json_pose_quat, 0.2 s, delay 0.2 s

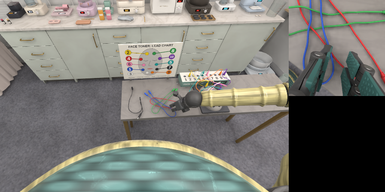R 604 -203 46, 38 19 -91, 43 -90 -1, 28. Base. Camera 124 -1 808, 60 0 -80, 0 -100 0
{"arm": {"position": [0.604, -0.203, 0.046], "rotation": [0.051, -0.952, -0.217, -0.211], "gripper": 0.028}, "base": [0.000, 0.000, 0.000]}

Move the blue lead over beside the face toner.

{"arm": {"position": [0.605, -0.203, 0.025], "gripper": 0.016}}
